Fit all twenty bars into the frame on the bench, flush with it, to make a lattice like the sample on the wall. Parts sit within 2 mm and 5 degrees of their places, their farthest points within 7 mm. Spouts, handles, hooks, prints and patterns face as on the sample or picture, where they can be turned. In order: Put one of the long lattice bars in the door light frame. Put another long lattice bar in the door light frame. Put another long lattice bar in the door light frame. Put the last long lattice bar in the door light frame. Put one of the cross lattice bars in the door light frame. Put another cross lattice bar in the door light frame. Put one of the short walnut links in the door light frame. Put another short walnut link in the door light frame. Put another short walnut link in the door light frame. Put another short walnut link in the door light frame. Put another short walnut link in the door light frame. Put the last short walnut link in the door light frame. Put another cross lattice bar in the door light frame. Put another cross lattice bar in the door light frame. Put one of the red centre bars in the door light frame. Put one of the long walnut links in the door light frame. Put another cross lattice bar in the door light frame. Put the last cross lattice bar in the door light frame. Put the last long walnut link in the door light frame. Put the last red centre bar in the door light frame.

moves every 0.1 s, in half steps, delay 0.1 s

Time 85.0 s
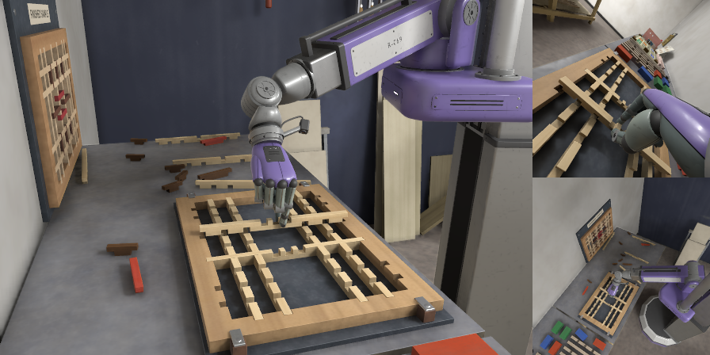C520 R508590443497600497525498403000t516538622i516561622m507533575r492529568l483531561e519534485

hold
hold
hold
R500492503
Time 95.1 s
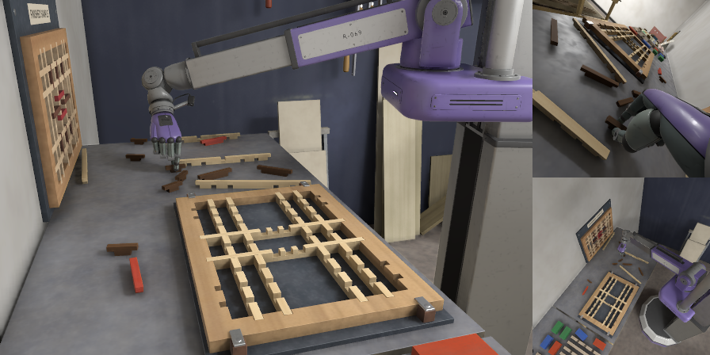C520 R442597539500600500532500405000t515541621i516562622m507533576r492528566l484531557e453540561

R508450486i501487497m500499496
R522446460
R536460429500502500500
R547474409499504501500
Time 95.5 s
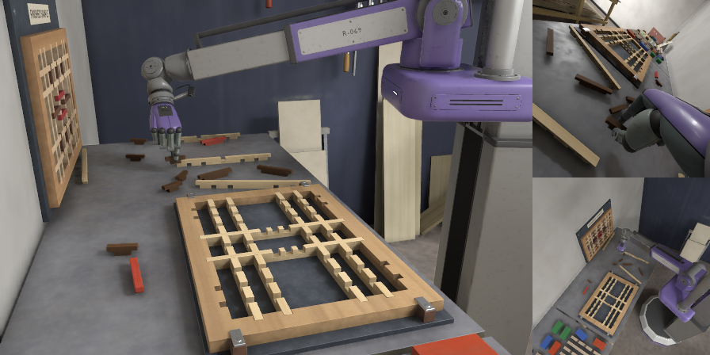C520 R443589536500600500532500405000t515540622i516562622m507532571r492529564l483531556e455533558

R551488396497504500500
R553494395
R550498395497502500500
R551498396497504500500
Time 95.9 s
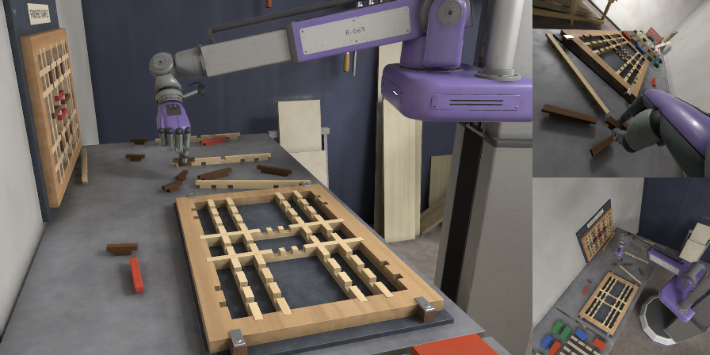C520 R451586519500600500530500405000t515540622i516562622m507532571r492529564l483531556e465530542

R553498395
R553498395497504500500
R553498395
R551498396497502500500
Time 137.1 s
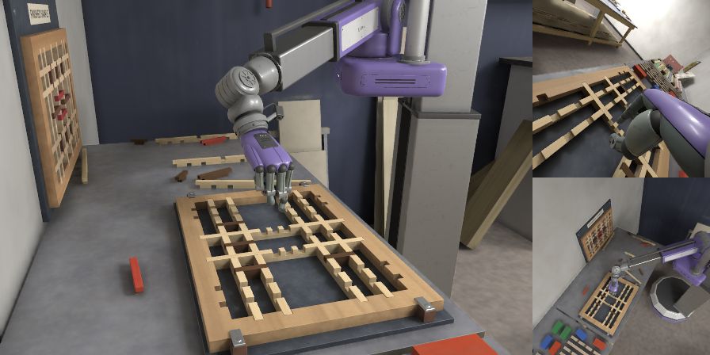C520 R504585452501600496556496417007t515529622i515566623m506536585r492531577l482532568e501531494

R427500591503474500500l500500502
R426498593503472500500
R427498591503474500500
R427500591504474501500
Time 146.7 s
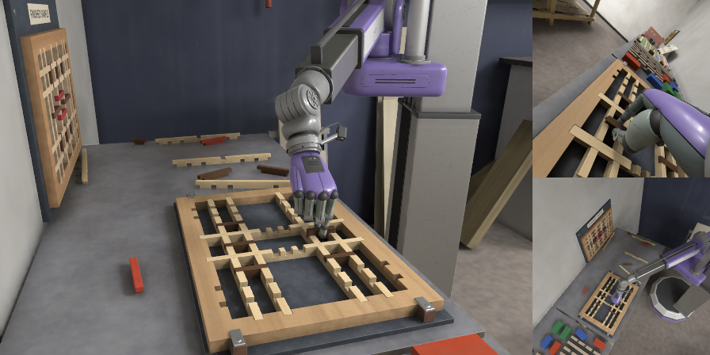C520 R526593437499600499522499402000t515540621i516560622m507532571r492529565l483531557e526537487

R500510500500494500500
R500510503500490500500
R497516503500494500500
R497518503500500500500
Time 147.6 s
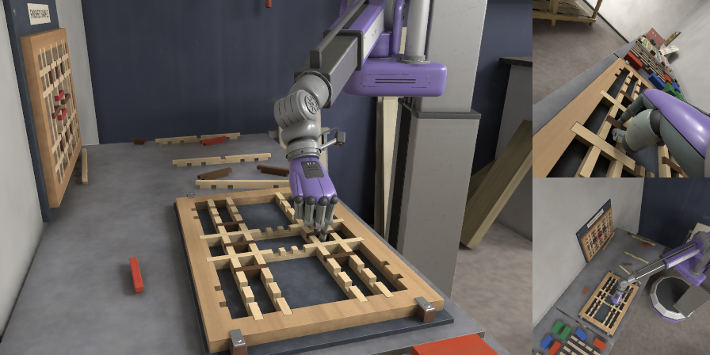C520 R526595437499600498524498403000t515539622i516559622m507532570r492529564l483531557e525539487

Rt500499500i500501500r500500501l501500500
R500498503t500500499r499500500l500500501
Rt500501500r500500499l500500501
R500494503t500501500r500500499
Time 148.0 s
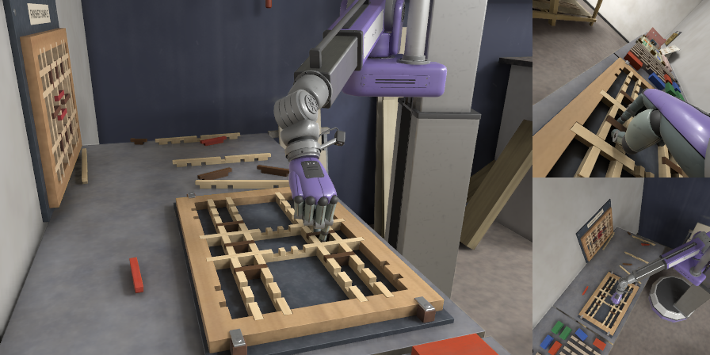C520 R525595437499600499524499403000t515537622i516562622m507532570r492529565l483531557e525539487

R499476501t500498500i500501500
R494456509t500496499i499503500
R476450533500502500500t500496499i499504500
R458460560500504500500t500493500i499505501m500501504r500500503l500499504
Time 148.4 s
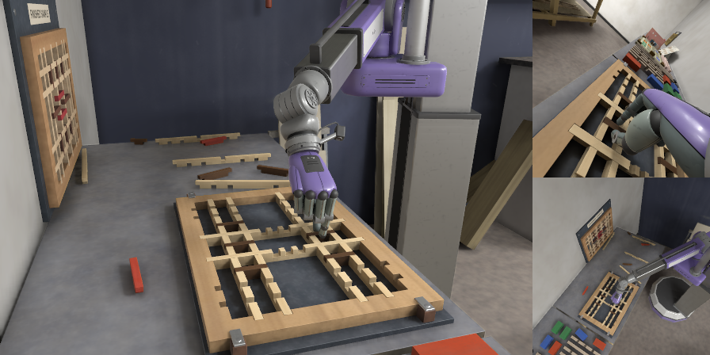C520 R525591438499600499524499403000t515536622i516563622m507532570r492529565l483531557e525536487

R440476581501504499500i500503501m500502507r500501507l500500504
R431486592501504499500i500500501m499500509r500501505l500501509
R426494598500506500500m499502510r499500503l500501505
R427498600m499502506r499502507l500502505
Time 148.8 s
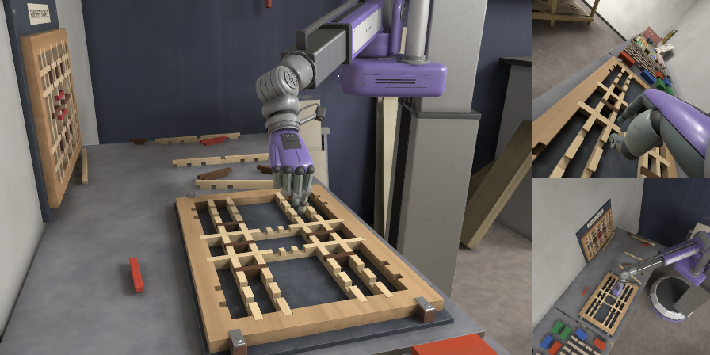C520 R515586452500600499521499402006t515529622i515567623m507533577r492529571l483531562e517531501

R429498598501504501500m500503505l500502504
R429498598503504500500m500502504r500501503l500501502
R429498598503506500500r500501502l500500504
R427500597500506500500r500500501
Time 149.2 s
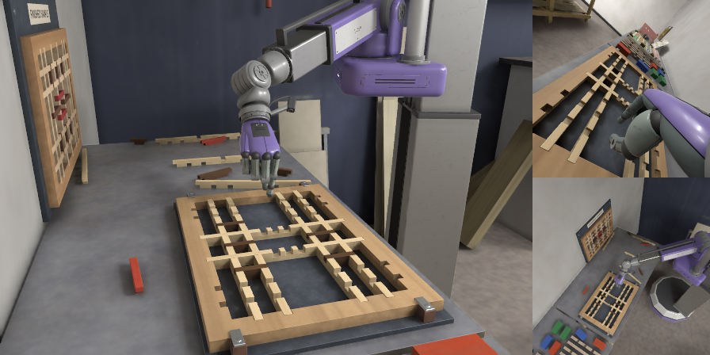C520 R502586469500600499519499402007t515529622i515566623m506536584r491531577l482533567e507530518

R429500595500506500500
R430500597
R429498598503504500500
R429498598501504501500
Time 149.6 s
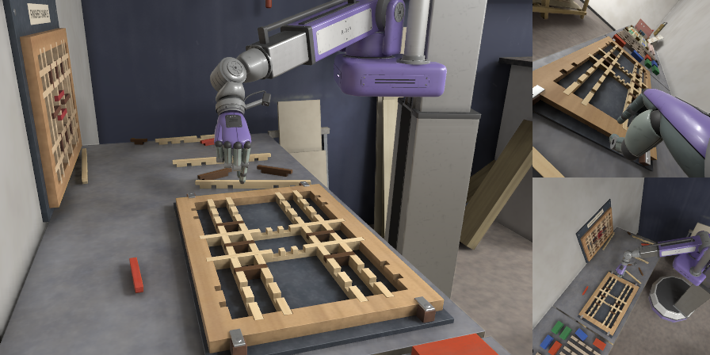C520 R487586490500600498514498401008t515529622i515566623m506536586r491531579l482532570e496530535

R429498595501506501500
R429498598501506501500
R429498598
R427498597503504500500
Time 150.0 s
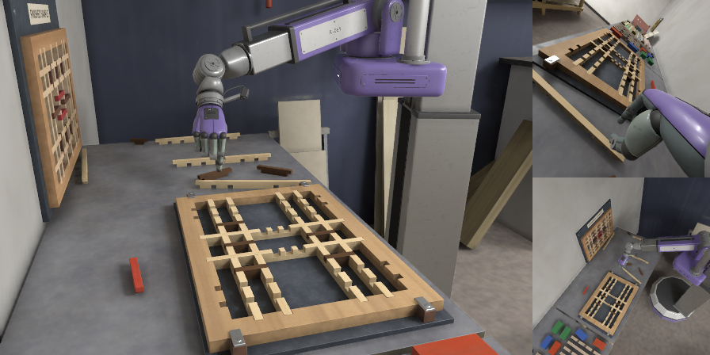C520 R472586510500600499511499401008t515529622i515566623m506536586r491531579l482532570e486530552

R429498595503506500500
R429498598
R429498598501504501500
R429498595501506501500
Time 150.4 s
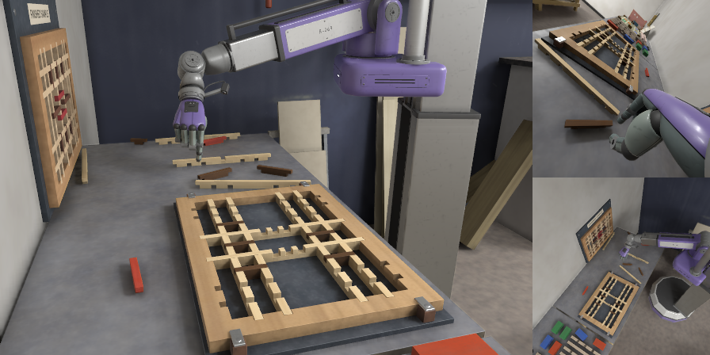C520 R458586529500600499508499400008t515529622i515566623m506536586r491531579l482532570e474530568

R429498598
R429498598500506500500
R430498597
R430500597503506500500
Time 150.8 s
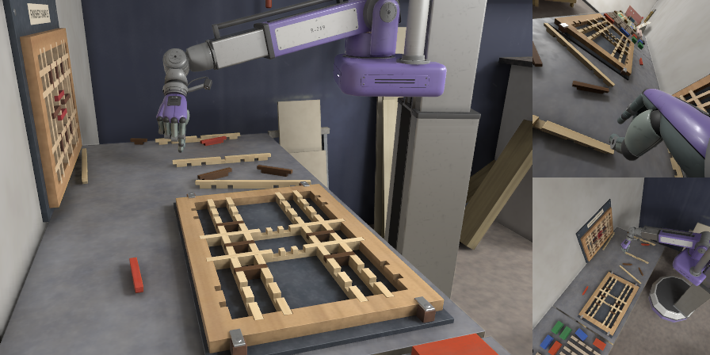C520 R444585548500600499504499400008t515529622i515566623m506536586r491531579l482532570e463530584

R429500598
R429498598501506501500
R427496597
R431498595500506500500
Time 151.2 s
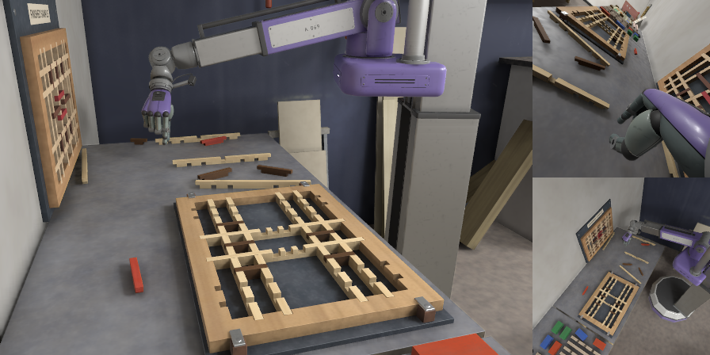C520 R432586565500600500501500400008t515529622i515566623m506536586r491531579l482532570e450530599

R430498597
R429500598503506500500
R430502597
R431506595501506501500
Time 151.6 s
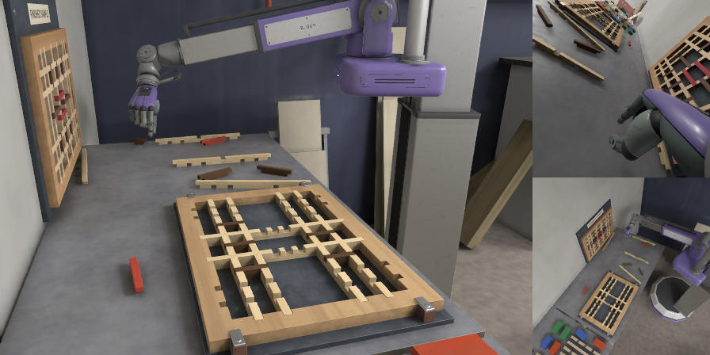C520 R416586587500600500498500400008t515529622i515566623m506536586r491531579l482532570e437531616

R438510585
R451514570500504500500
R466520548
R483524528
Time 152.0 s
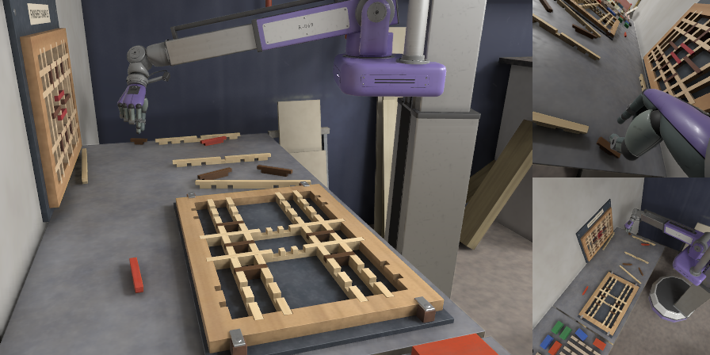C520 R403588604500600500495500400008t515529622i515566623m506536586r491531579l482532570e425533630

R493516513
hold
R501498501
hold
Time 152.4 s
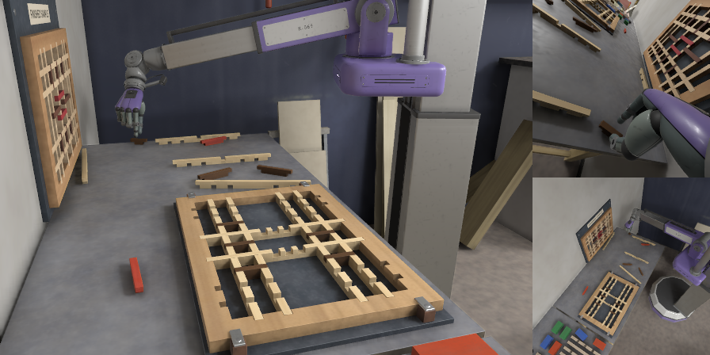C520 R400592607500600500494500400008t515529622i515566623m506536586r491531579l482532570e423536633

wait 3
R503496500
hold
hold
R504498501
hold
hold
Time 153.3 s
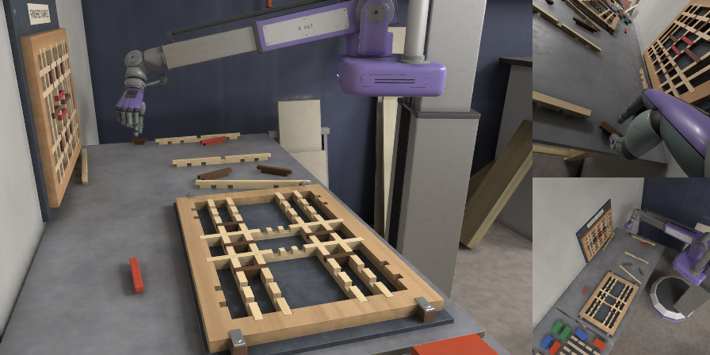C520 R401592607500600500494500400008t515529622i515566623m506536586r491531579l482532570e423536633

R501512501500502500500
R501526501t500501501i500498500
R501528501500502500500t500504500i501495499
R503518503t500505500i501495499
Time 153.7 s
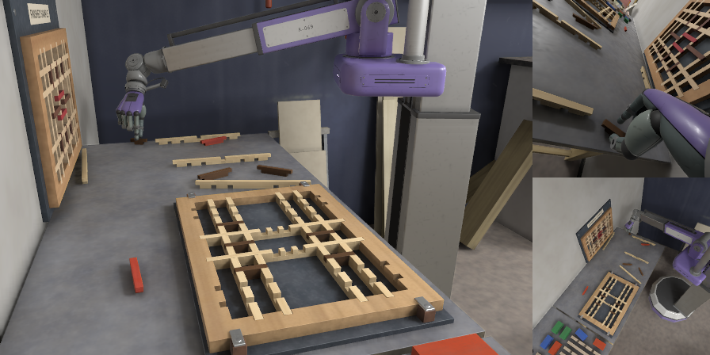C520 R401595607500600500493500400007t515529622i515565623m506536586r491531579l482532570e423538633

Rt500505500i500498500
R501500501t500504500i499502500
Rt500504500
Rt500504500i500499500
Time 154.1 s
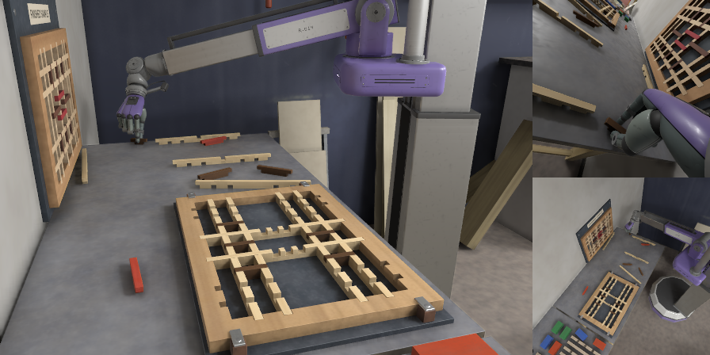C520 R401597607500600500493500400000t515535622i516563622m506536586r491531579l482532570e423541633

Rt500504500i501496499
Rt500504500i501495499
Rt500502499i500498500
Rt501508497i501494499m500499498r500499497l500500499
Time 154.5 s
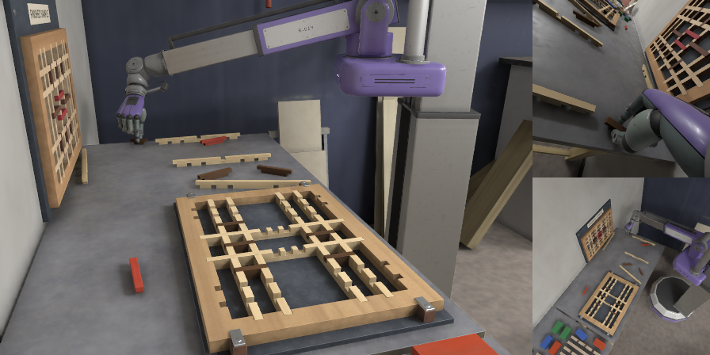C520 R401597607500600500493500400000t515537623i516562622m506536586r491531579l482532570e423541633

Rt501513494i501488497m500498496r500499496l501499496
Rt501513494i502486496m500498496r500499496l502499496
Rt501514494i502485496m500498496r500499496l502500496
Rm500498496r500499496l501500496
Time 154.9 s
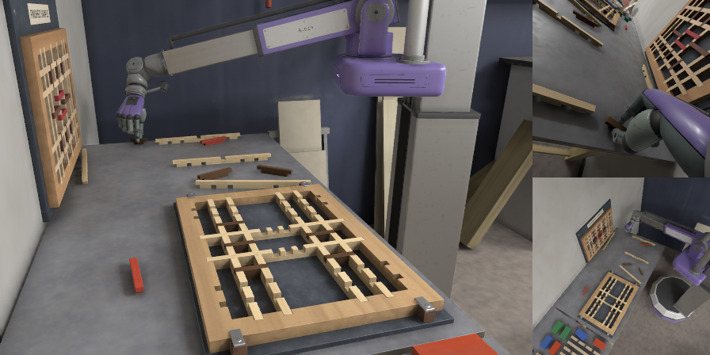C520 R401597607500600500493500400000t515539621i516561622m506535584r491530575l483531567e423541633

Ri502486496m500498496r500499496l501499496
R503486500m500499496r500499496l501499496
R503464500m501499496r500499496l501500496
R514448489m501499496r500499496l500500497
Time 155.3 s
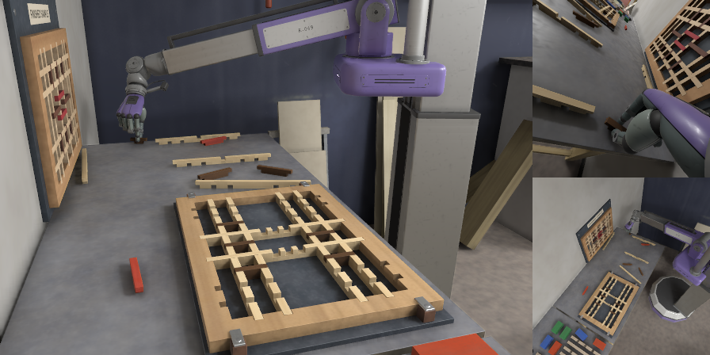C520 R401595607500600500493500400000t515538622i516560622m506533579r492529571l484530561e423540633

R531446466500498500500m500499496r500499496l500500498
R549458442500496500500t502515494i502488496m500499496r500500496l500500498
R564474423m500499496r500500496
R573488415499496501500
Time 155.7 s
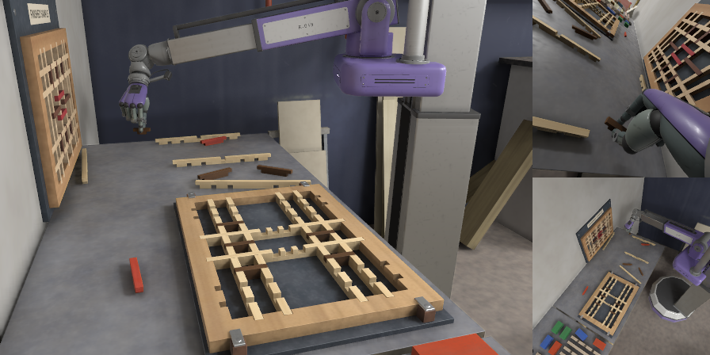C520 R407586599500600500495500400000t515539622i516560622m507532574r492528567l484531557e428532628

R577496410497494500500i502486496m500500497r500500497
R574498410499494499500
R573498412499494499500
R574498410500494500500
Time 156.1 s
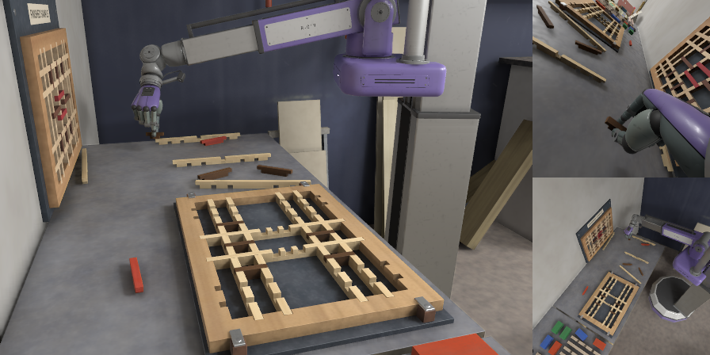C520 R421586581500600500498500400000t515539621i516561622m507532571r492528565l483531556e441530613

R576498412499494501500
R576498412
R576498412497496500500
R576498412499494499500
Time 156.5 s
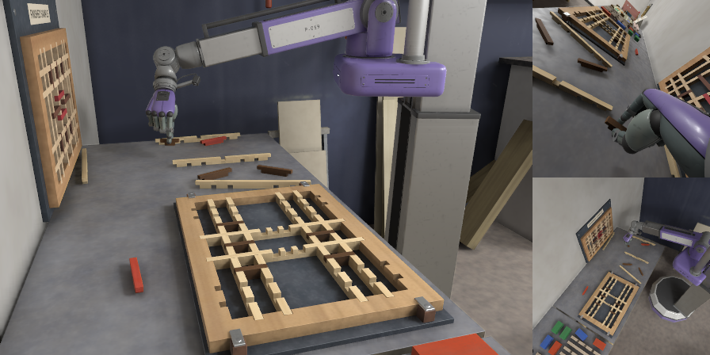C520 R434586565499600500501500400000t515539621i516561622m507532571r492528565l483531556e455530597

R576498412499494499500
R573498412497494500500
R574498413497494500500
R574498413
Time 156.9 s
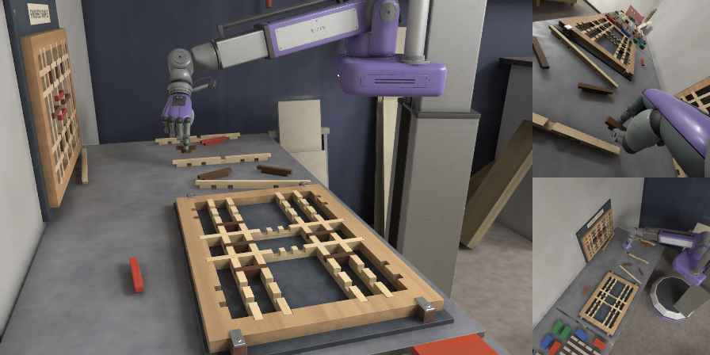C520 R450586545500600500505500400000t515539621i516561622m507532571r492528565l483531556e467530583

R574498413499496499500
R574498410497494500500
R574496410497494500500
R573496412497494500500
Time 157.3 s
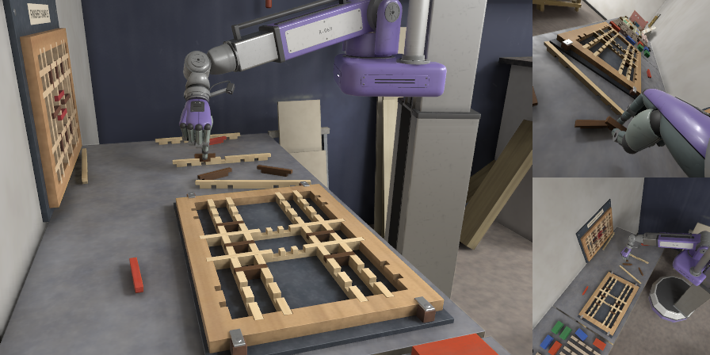C520 R465586527500600499509499400000t515539621i516561622m507532571r492528565l483531556e479530568

R573498412
R574498410499494499500
R574498413499494499500
R573498412497494500500
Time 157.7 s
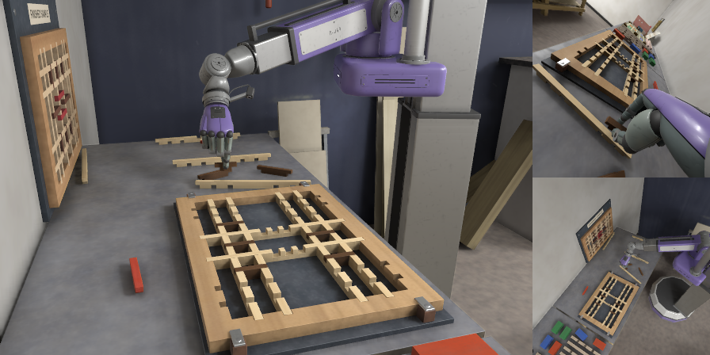C520 R479586509500600499513499401000t515539621i516561622m507532571r492528565l483531556e490530553

R574498413497496500500
R573498412499496501500
R573498412500494500500
R571498413499494499500
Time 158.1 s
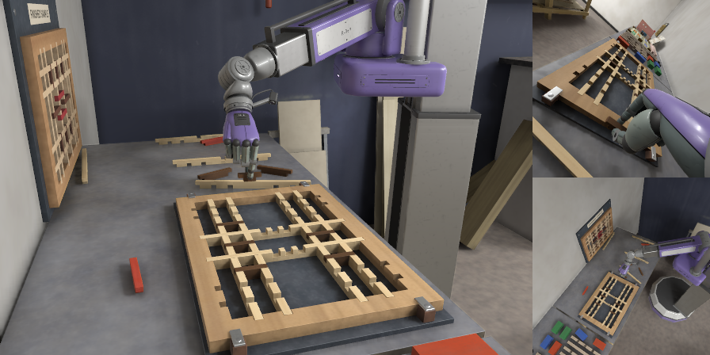C520 R494586490499600499516499401000t515539621i516561622m507532571r492528565l483531556e502530538

R571498413497494500500
R574498410497496500500
R573500412497496500500
R569502416499496499500
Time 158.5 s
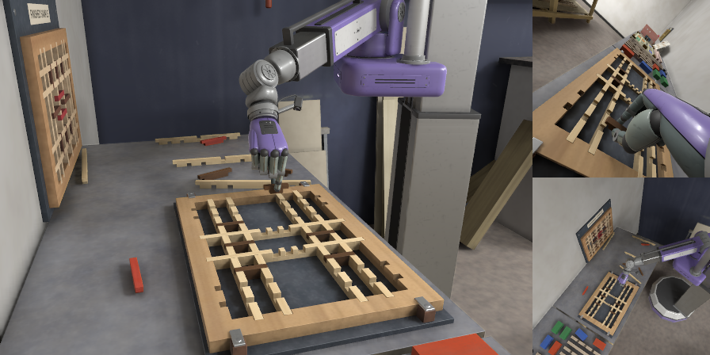C520 R508586472499600499519499402000t515539621i516561622m507532571r492528565l483531556e512530522

R560504427499494499500
R546508444
R529516464
R515516481
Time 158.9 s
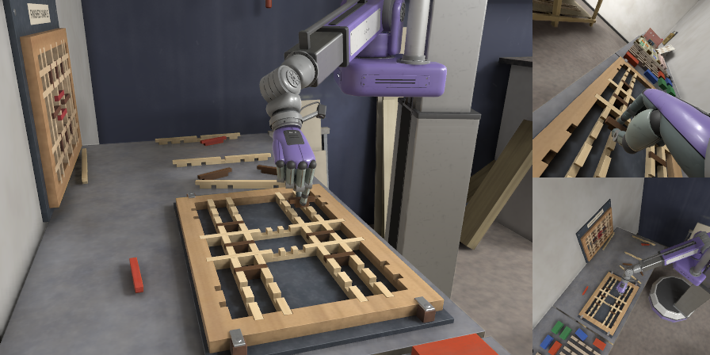C520 R519587459500600499523499403000t515539621i516561622m507532571r492528565l483531556e521531508

hold
hold
hold
hold
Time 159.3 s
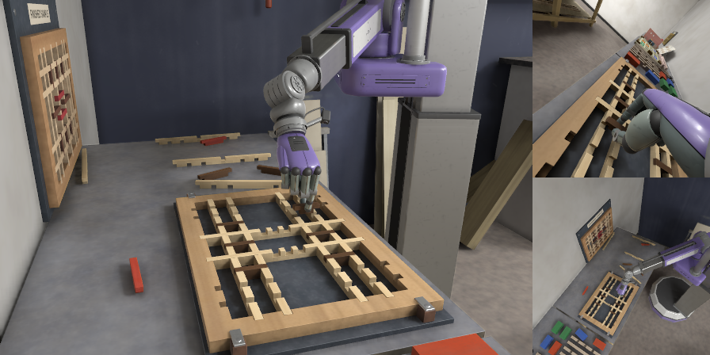C520 R521589457500600498522498403000t515539621i516561622m507532571r492528565l483531556e522533506

hold
hold
R497498503
hold
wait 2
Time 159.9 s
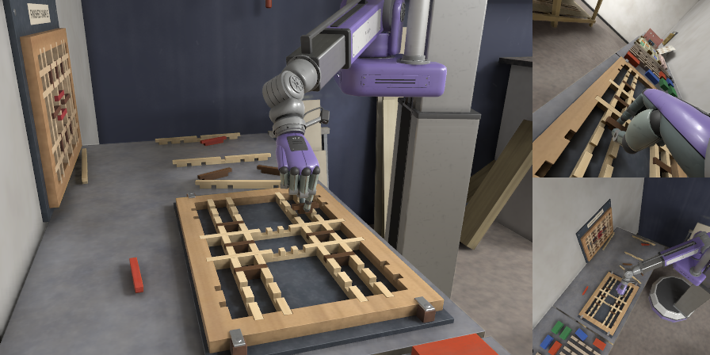C520 R520589457500600498522498403000t515539621i516561622m507532571r492528565l483531556e522533506

R500502503499500501500
R501506504500502503500
R501510504
R501512501
R499514501
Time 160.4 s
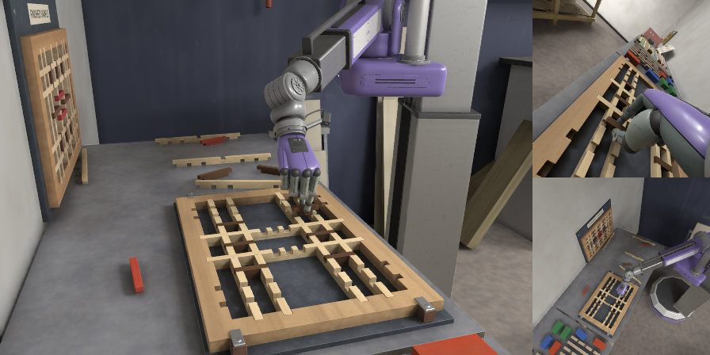C520 R520591457499600498522498402000t515539621i516561622m507532571r492528565l483531556e523534507

R499512501
R499510501
R499506501
hold
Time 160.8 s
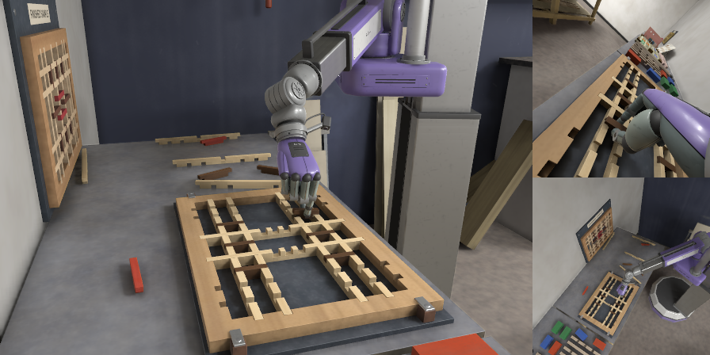C520 R521592457499600498522498402000t516539621i516561622m507532571r492528565l483531556e523536506

hold
R499504501499502501500t503522490i504477492m500501501r500501499l500500502
R499504501497504500500t505533481i507465484
R499506504499506499500t505535479i507464482m500501500r500501498
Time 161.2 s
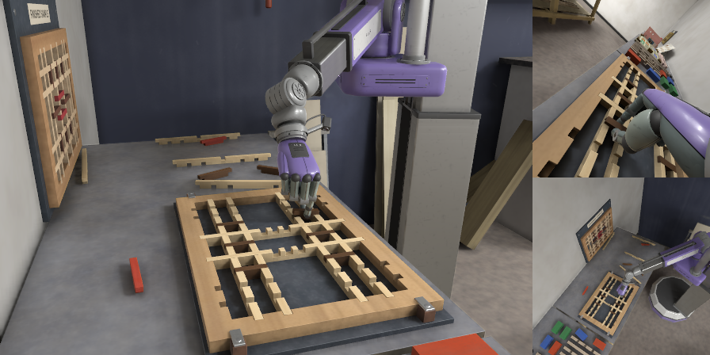C520 R521593457498600497521498402000t516539621i516560622m507533571r492529565l483531557e523536507

R499508504499508499500m500500499l501500501
R499510501l501500500
R500510500500500500500i507464482
R499510501501494501500
